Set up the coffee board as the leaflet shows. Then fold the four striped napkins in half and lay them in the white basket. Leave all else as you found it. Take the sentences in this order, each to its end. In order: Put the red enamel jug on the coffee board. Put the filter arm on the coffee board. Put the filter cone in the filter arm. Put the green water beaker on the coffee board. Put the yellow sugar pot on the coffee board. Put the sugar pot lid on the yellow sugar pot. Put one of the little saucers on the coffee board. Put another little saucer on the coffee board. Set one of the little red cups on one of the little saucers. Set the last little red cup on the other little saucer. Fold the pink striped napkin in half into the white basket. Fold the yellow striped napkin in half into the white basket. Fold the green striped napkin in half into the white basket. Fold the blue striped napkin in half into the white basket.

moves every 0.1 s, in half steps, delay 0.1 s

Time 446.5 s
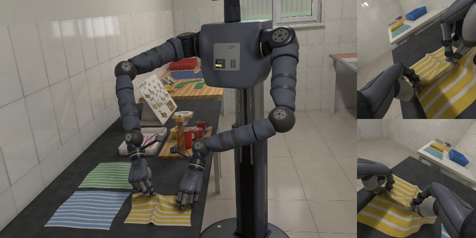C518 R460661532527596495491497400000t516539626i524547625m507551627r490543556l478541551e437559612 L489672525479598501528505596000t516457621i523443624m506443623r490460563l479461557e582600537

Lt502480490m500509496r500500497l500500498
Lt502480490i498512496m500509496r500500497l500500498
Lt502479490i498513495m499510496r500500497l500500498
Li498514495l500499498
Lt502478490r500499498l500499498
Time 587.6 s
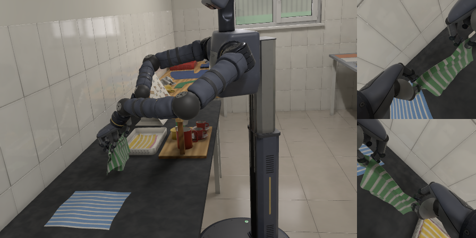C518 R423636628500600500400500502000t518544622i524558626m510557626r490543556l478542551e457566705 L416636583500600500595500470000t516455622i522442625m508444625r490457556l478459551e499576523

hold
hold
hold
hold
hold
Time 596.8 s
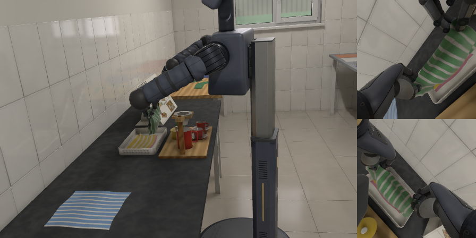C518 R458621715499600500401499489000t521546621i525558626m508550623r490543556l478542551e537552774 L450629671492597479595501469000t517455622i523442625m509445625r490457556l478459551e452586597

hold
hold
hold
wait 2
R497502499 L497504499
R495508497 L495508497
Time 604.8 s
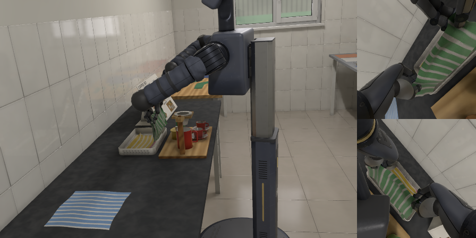C518 R462627712511599502401511487000t520548621i526559626m505547621r490543556l478542551e532550772 L455636668503595470596489474000t517456622i523443626m509445625r490457556l478459551e454589599

R522508495501496489500 L520510496503498489500e496494495
R516520497501496491500 L516520497501498491500e497494497
R508528497502498493500 L509530497499498492500e501500497
R502536499 L502536499e503508497
R494534500501500496500 L494534500499498496500
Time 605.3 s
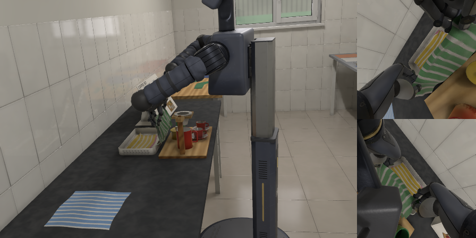C518 R467631712519598503403519485000t520548621i526559626m505547621r490543556l478542551e531551772 L460640668511595471595481475000t517456622i523443626m509445625r490457556l478459551e453589598

R490528501 L488526502
R484518501 L482518504
R474512504 L474512504
R466508507e480496490 L466508505
R466506505 L464504506
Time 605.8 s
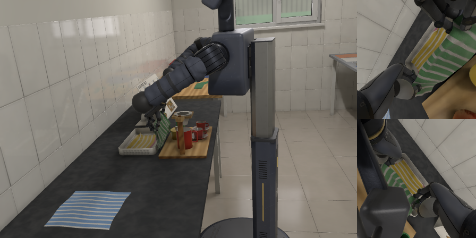C518 R462638712521598503403521485000t520548621i526559626m505547622r490543556l478542551e526554769 L455646668513595471595480476000t517456622i523443626m509445625r490457556l478459551e454590598

R466506505 L466504505
R468504504 L468502504
R468504506499500498500 L468502504501500497500
R468506504501500497500 L468504504
R468508504501500497500 L468506504499500498500
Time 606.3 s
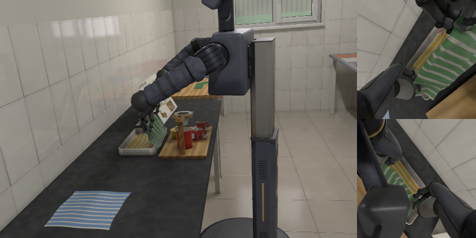C518 R454639714521598503404522485000t520548621i526559626m505547622r490543556l478542551e521554767 L447647670514595471595479476000t517456622i523443626m509445625r490457556l478459551e453589597

R468508504 L468508506499500498500
R468510506501500497500 L468510506501500497500
R470514506501500497500 L470512504501498497500
R470514504501500497500 L472514503501498496500
R470516504499500498500 L472514503
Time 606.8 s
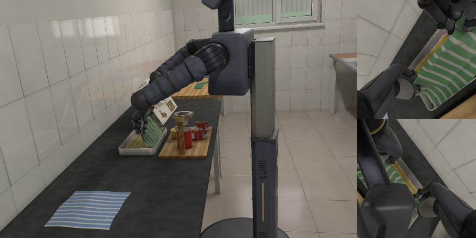C518 R446642715524597504404524485000t520548621i526559626m505547621r490543556l478542551e516556762 L438650671516594471594477477000t517456622i523443626m509445625r490457556l478459551e453588598

R472516503499500496500e477506480 L472516505501500497500
R473518507501500496500 L472516505501500496500
R472518505503502495500 L473518507499498496500
R474522504 L472518505499498496500
R475522506501502497500 L476520504499500496500
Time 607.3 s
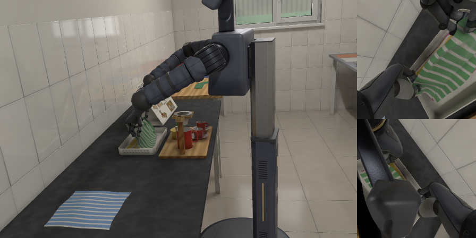C518 R438647716528596504405528486000t520548621i526559626m505547621r490543556l478542551e509559757 L431654672520594471594473478000t517455622i523443626m509445625r490457556l478459551e453589601

R477522506501502496500 L476520504499500496500
R478522503501502496500 L478522505499500496500
R480524502501502496500 L478522503501498496500
R480524502 L480522502
R482522504501502497500 L482518502501500497500
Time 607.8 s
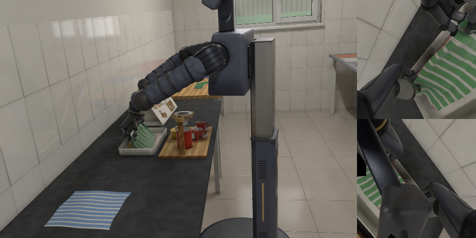C518 R432653718532595504406532488000t520548621i526559626m505547621r490543556l478542551e504564751 L425660673525592470593468479000t517455622i523442626m509445625r490457556l478459551e454590605

R486520502 L486516502501500497500
R490514501 L491512503
R494510500500500500500 L494508502
hold
hold
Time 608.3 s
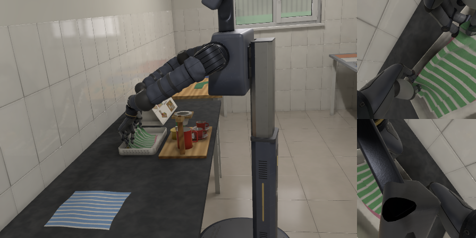C518 R429657718533594504407534489000t520548621i526559626m505547621r490543556l478542551e502568746 L421664674526592471592467479000t517455622i523442626m509445625r490457556l478459551e455591608

hold
R498500501t498520490i494482493m500495497r500500501l500500501 L499500498499500498500t501477489i497516493m496514492r500500501
Rt497507497i496489496m500501500r500498503l501498502 L497502499t500490496i499509496m496507496r500501502l500501501
R498502501499500498500t496491502i498498498m501511503r500499505l501497507 Lt498506501i500500499m497499499r500501505l501502506
R498502501t496487503i499499499m501512504r500499505l501498507 L498500501t498510502i500499499m498497499r500502505l500502505
R498502501t494480503i499503498m501518504 L498498501t498515502i500494500m499492500l500501503
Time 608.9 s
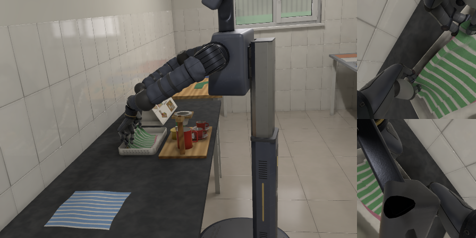C518 R428658718534594504407534489000t520548621i525560627m505548621r490541559l479540554e501569746 L421664674527592471592466479000t517457622i524442625m507444626r490458559l478460553e456591608

R498502501t496487502i500502499m501510502r500500502l500500502 L496498501t499510502i500495501m500494501r500500502l500500502
Rt499490500i500507500m500508500r500500502l500500502 Lt500508500i500493500m500493500r500500502
R498500501t500496500m500503500r500500502l500500501 L498500501t500504500i500496500m500496500r500500502l501500502
R496496501r500500502 L496498499r500500502
R494492500m500501500 L494494500t500502500i500498500m500498500r500500502l501500502
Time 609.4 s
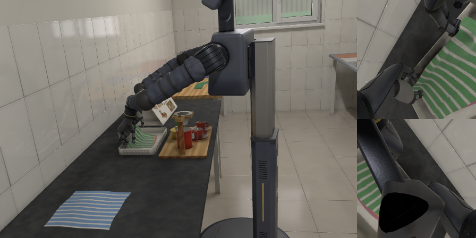C518 R427658718534594504407534489024t515527624i524565625m506566625r490541564l478539560e501569745 L420664674527592471592466479022t515472624i524435625m506435625r490459563l478461558e456591609

R492484501i500501500r500499501 L492490501502500499500l500500501
R491476503t500499500i500502500m500502500r500499501 L489484499t500502500i500498500m500498500r500501501
R491470505501500502500e499478504 L491478497504500501500r500501501
R494464506500500506500t500498500i500502500m500502500e504472513 L492474496508500504500t500502500i500498500m500498500
R496462508499500509500i500501500 L496470493511500507500
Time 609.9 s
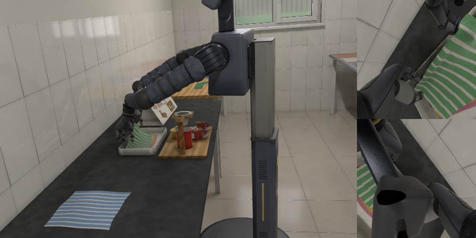C518 R425653719534594504407534489027t515526624i524568625m506568625r490540566l478539560e500567745 L418661674527592472592467478027t515474624i524432625m506432625r490460566l478461559e455589608

R501462508499500511500t500497500i500502500m500502500 L497468491511502507500t500502500i500498500m500498500
R503464508499500511500i500501500 L501468489511502507500
R505468509497502511500t501497500i500502500m500502500 L503468489513502508500t500502500i500498500m500498500
R509470510497504511500 L506468487513502508500
R515472508497504511500t500498500i500502500m500502500 L510466486513500508500t500503500i500498500m500498500
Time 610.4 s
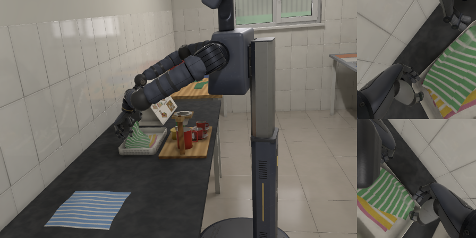C518 R425644721524597503404525489033t515523624i524571625m507571625r490540566l478539560e505561752 L417653672520596482593475474032t515477624i524429625m506429625r490460566l479461559e452587597

R519474506499504511500 L516466484513500508500
R521476508499506511500t500498500i500502500m500502500 L518466484511500509500t501503500i500498500m500498500
R521482508499506511500e528480527 L518470486511500507500
R519486506499504511500m500502500 L517474488510500505500i500498500e497492465
R516490503500504506500t500499500i500501500 L512482492508502504500i500499500m500499500
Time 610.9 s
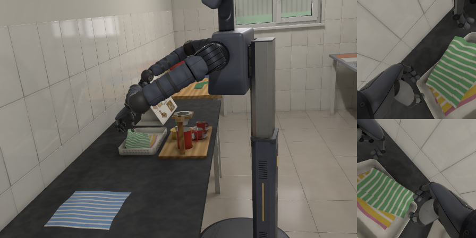C518 R429638723514599501401514493038t515520624i524573625m507573625r490540566l478539560e512556760 L420644669512599493595486472038t515480624i524427625m506427625r490460566l479461559e452587585

R511494503499502504500 L507486496505502503500
L505494496
hold
R500500500
hold
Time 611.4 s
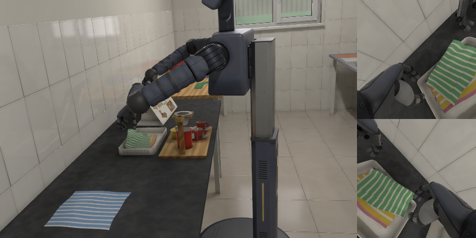C518 R432636724510599501401510495040t515520624i524574625m507575625r490540566l478539560e515555762 L423641667510599497595489470040t515480624i524426625m507426625r490460566l479461559e452586581

hold
R500502500500502500500 L500500500
R501506502497502499500
R503512503495502497500
R503516503493502498500
R504524505492502496500
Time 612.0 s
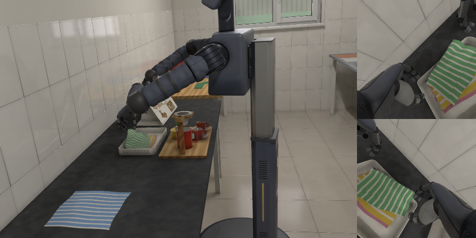C518 R432639724512599497401511496040t515520624i524574625m507575625r490540566l478539560e516556762 L422641667510599497595489470040t515480624i524426625m507426625r490460566l479461559e452586581

R504528507491504497500
R504530505490504495500
R504532507490504495500
R504534507488504496500
R505536509488506496500
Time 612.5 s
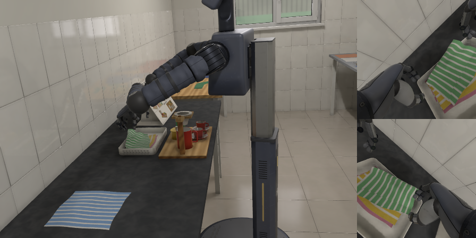C518 R433646725515598489401515498040t515520624i524574625m507575625r490540566l478539560e516561762 L422641667510599497595489470040t515480624i524426625m507426625r490460566l479461559e452586581

R506536506488504496500e503520497
R506536504488504496500
R504534507490504495500
R504536505492504496500
R503536503493502498500
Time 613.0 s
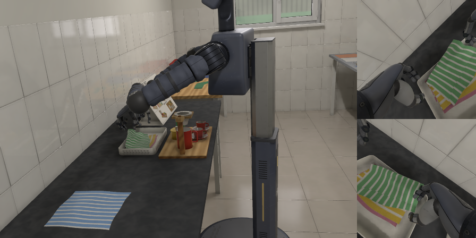C518 R434655727519596478402519500040t515520624i524574625m507575625r490540566l478539560e517567761 L422641667510599497595489470040t515480624i524426625m507426625r490460566l479461559e452585581

R503536503
R501534504
R501532502
R501526502
R501522502
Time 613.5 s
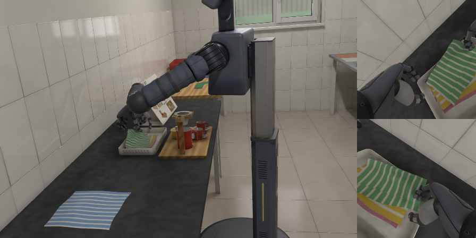C518 R435665728520595475402520500040t515520624i524574625m507575625r490540566l478539560e516574759 L422641667510599497595489470040t515480624i524426625m507426625r490460566l479461559e452585581

R500514500
R500510500
hold
hold
R500500500
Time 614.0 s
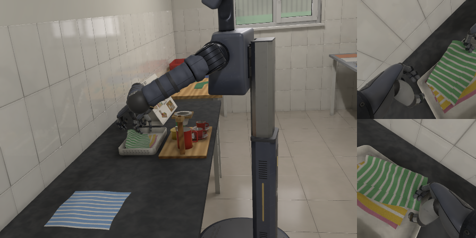C518 R435667728519595476402520500040t515520624i524574625m507575625r490540566l478539560e516577757 L422641667510599497595489470040t515480624i524426625m507426625r490460566l479461559e452585581

hold
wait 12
R503506501
R503512501
hold
hold
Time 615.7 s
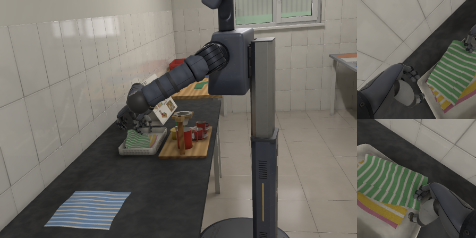C518 R435669728519595476402520500040t515520624i524574625m507575625r490540566l478539560e516577757 L422641667510599497595489470040t515480624i524426625m507426625r490460566l479461559e452585581

hold
hold
Rr500500501
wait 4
R500502500
hold
hold
hold
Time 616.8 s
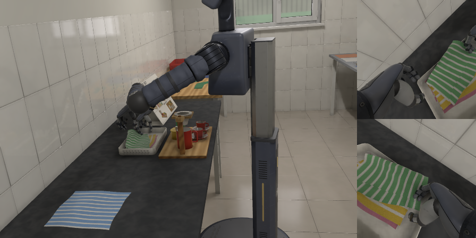C518 R435669728519595476402520500040t515519624i524574625m507575625r490540566l478539560e516578757 L422641667510599497595489470040t515480624i524426625m507426625r490460566l479461559e452585581

R510502499r499500500e502492506
R520502496
R528502495
R528500495
R526500496
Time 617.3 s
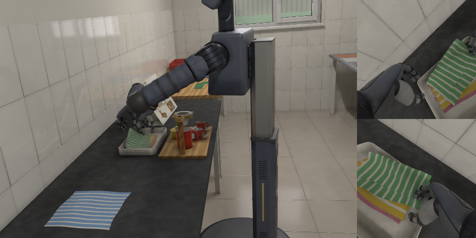C518 R439669727519595476402520500040t515519624i524574625m507575625r489540566l478539560e518576759 L422641667510599497595489470040t515480624i524426625m507426625r490460566l479461559e452586581

R522500497
R514500498r501500500
hold
hold
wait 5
Rr500500499
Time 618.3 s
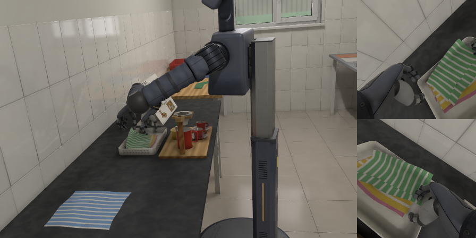C518 R443669727519595476402520500040t515519624i524574625m507575625r490540566l478539560e520575761 L422641667510599497595489470040t515480624i524426625m507426625r490460566l479461559e452586581

R504502499t500502500i500499500m500499500
R509502497t501507499i500496499m500497499r500500499l501500499
R517502494t501514497i499493499m499493498r500500497l501500497
R522502495t502523494i499488498m499489497
R523502494t501519495i499490498m500490497r500500497l500500497
R525502494t501516495i499490498m500491498r500500497l500500498e512492511
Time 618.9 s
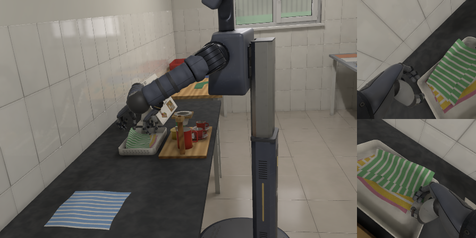C518 R446669725519595476402520500012t516538620i523564624m506565623r490540563l479539557e522574763 L422641667510599497595489470040t515480624i524426625m507426625r490460566l479461559e452586581

R527500493t498485505i501505502m500504503r500500502l500500502e512490511
R526500496l500500502e514494510
R520500498r500500503e513496508
Rr500500504l500500502
R504500499r500501504
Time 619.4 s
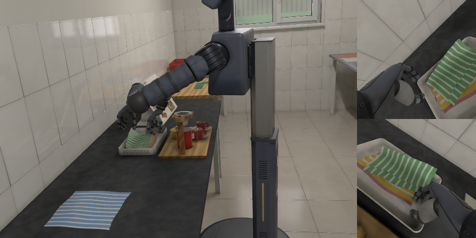C518 R452670724519595476402520500025t515527624i524567625m506567625r490540565l479539558e525573765 L422641667510599497595489470040t515480624i524426625m507426625r490460566l479461559e452585581

hold
Rt500499500
hold
Rr499500500
Rr499500499
hold
Rr500500499
hold
R500498500r500500499
R498494501
